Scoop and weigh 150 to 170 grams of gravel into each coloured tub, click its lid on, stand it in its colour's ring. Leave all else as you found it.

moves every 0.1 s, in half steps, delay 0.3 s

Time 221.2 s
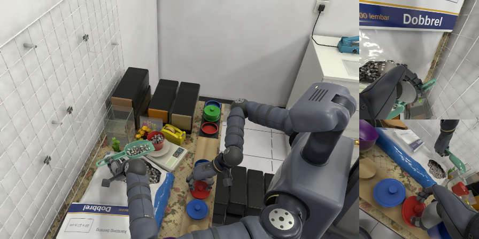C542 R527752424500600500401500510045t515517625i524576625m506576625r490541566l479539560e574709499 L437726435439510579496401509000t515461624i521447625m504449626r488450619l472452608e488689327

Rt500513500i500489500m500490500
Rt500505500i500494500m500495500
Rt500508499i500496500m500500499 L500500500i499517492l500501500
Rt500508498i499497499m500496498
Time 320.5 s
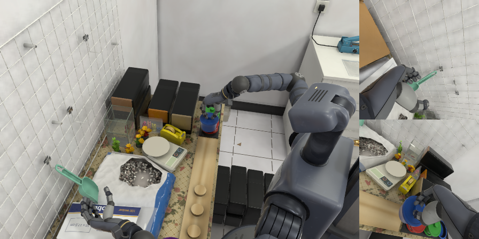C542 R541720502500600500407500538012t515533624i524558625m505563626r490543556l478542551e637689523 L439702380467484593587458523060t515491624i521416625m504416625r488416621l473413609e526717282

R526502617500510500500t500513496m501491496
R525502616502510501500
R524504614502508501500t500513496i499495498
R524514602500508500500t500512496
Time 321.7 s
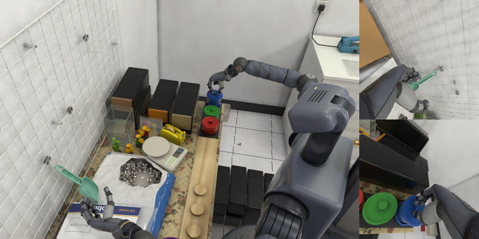C542 R554734561500600500414500551012t514533624i524558625m506563625r490543556l478542551e649689520 L439702380467484593587457524060t515491624i521416625m504416625r488416621l473413609e526717282

R498514499t501516494
R501506498t501515495i499494498m500490496
Ri499495498
Rt501515495
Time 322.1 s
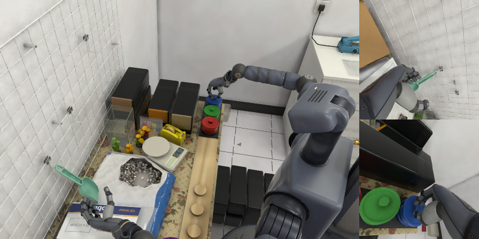C542 R553742562500600500414500551012t514533624i524558625m506563625r490543556l478542551e649690520 L439702380467484593587457523060t515491624i521416625m504416625r488416621l473413609e526717282

Rm500491496
hold
R501506503t500513496m500492497
Rt500506499i500498500m500497499
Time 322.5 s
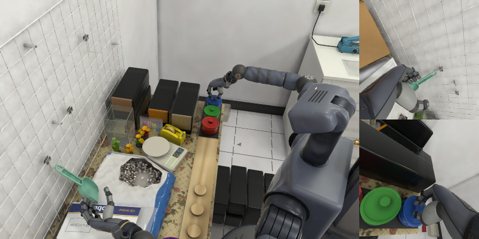C542 R553742561500600501414500551012t515533624i524558625m506562625r490543556l478542551e649690520 L439702380467484593587457523060t515491624i521416625m504416625r488416621l473413609e526717282

Rt500499500i500501500m500501500
Rt500498500i500502500m500502500
Rt500497500i500504500m500503500
Rt500496500i500504500m500504500
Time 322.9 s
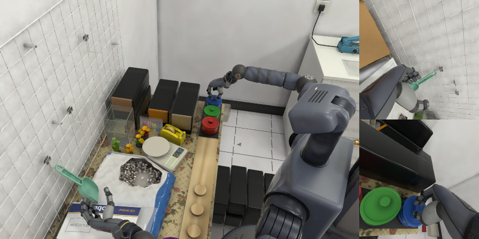C542 R553742562500600501414500551013t515532624i524558625m506563625r490543556l478542551e649690520 L439702380467483593587457523060t515491624i521416625m504416625r488416621l473413609e526717282

Rt500489500i500513500m500509500r500498504l500499503
Rt499488500i500514500m500509500r500499504
Rt499487500i500513500m500508500r500498507l501498506
R501504498t499490500i499509500m501505500
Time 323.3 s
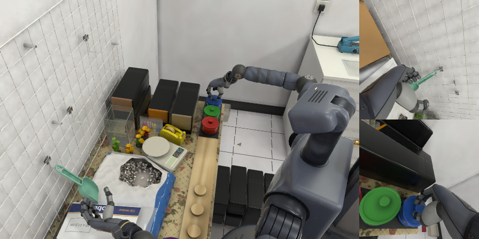C542 R553742562500600501414500551022t516529624i524564625m506568625r490543557l478541551e649690520 L439702380467484593587457523060t515491624i521416625m504416625r488416621l473413609e526717282

Rm501504500r500500503l500500503
R501496498t500500501m500502500r500500503l500500503
R503486499500498500500t501512499i500495500m500496499r500500502l500500501
R504464498499496502500t502523496i500489499m499490498r500500499l501500499
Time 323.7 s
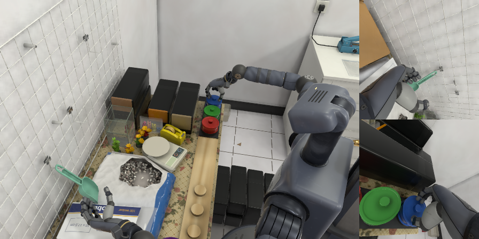C542 R554743562500600501414500551044t514517623i523577625m506575625r490541563l479539557e649690520 L439702380467484593587457523060t515491624i521416625m504416625r488416621l473413609e526717282

R508444495499494502500t503527493i499486498m500487497
R517432487500494500500t501512497i500495499m500495499
R526426476500494500500t499486504i500511502m500511502r500500501l500500501
R534424467500494500500t498466506i501522502m500523503r500500502l500500502
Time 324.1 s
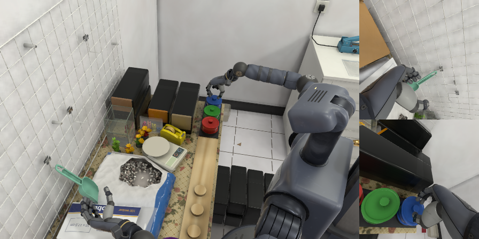C542 R555736561499600500413499549016t516537621i523568624m506567623r490541563l479540557e650689520 L439702380467484593587457523060t515491624i521416625m504416625r488416621l473413609e526717282

R538426462498494499500t499467504i501520501m500521502
R532442468498494499500r500500502
R523462479r500499501l500499501
R512480488
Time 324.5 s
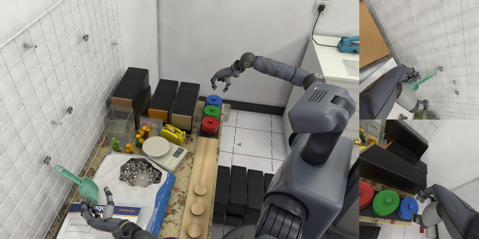C542 R560722556499600501411499546048t515518625i523582626m506581625r490541565l479540558e655686518 L439702380467484593587457523060t515491624i521416625m504416625r488416621l473413609e526717282

hold
hold
hold
hold
